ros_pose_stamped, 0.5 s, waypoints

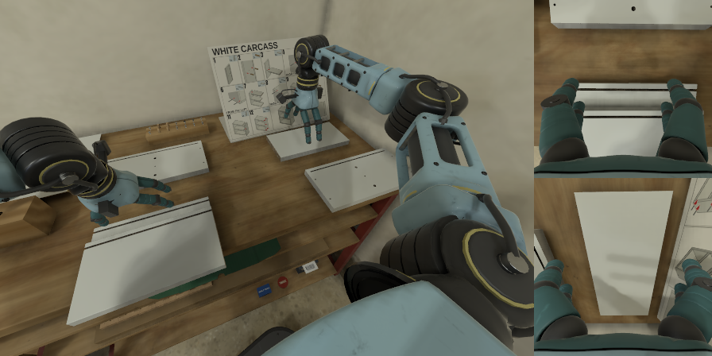R 533 -477 68, -1 0 -100, 97 -24 -1, 112, tips 19 -81 122, 19 81 121, -19 81 122, -19 -80 122. L 501 37 76, 36 -9 -93, -24 -97 0, 112, tips 19 66 131, 19 -66 131, -19 -66 131, -19 66 131. Base. Head -35 46. Camera 120 -48 438, 56 -40 -72, -57 -82 0
right_pose: {position: {x: 0.5328, y: -0.4772, z: 0.0684}, orientation: {x: -0.789, y: -0.615, z: 0.004, w: 0.000}}
right_gripper: {position: 0.1117}
right_thumb: {thumb_x: 0.0187, thumb_y: -0.0811, thumb_z: 0.1218}
right_index: {index_x: 0.0186, index_y: 0.0807, index_z: 0.1214}
right_middle: {middle_x: -0.0186, middle_y: 0.0811, middle_z: 0.1216}
right_ring: {ring_x: -0.0186, ring_y: -0.0805, ring_z: 0.1216}
left_pose: {position: {x: 0.5007, y: 0.0369, z: 0.0763}, orientation: {x: 0.975, y: -0.119, z: 0.187, w: 0.025}}
left_gripper: {position: 0.1117}
left_thumb: {thumb_x: 0.0186, thumb_y: 0.0661, thumb_z: 0.1310}
left_index: {index_x: 0.0186, index_y: -0.0661, index_z: 0.1310}
left_middle: {middle_x: -0.0186, middle_y: -0.0656, middle_z: 0.1313}
left_ring: {ring_x: -0.0186, ring_y: 0.0658, ring_z: 0.1315}
base: {forward: 0.0000, left: 0.0000, turn_left: 0.000}
head: {pan: -0.611, tilt: 0.806}

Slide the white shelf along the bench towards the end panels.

right_pose: {position: {x: 0.5337, y: -0.4779, z: 0.0333}, orientation: {x: -0.790, y: -0.613, z: 0.000, w: 0.001}}
right_thumb: {thumb_x: 0.0187, thumb_y: -0.0777, thumb_z: 0.1238}
right_index: {index_x: 0.0186, index_y: 0.0781, index_z: 0.1235}
right_middle: {middle_x: -0.0186, middle_y: 0.0783, middle_z: 0.1237}
right_ring: {ring_x: -0.0186, ring_y: -0.0779, ring_z: 0.1237}
left_pose: {position: {x: 0.5001, y: 0.0364, z: 0.0757}, orientation: {x: 0.974, y: -0.122, z: 0.188, w: 0.021}}
left_middle: {middle_x: -0.0186, middle_y: -0.0661, middle_z: 0.1310}
left_ring: {ring_x: -0.0186, ring_y: 0.0663, ring_z: 0.1307}
base: {forward: 0.0001, left: 0.0002, turn_left: 0.001}
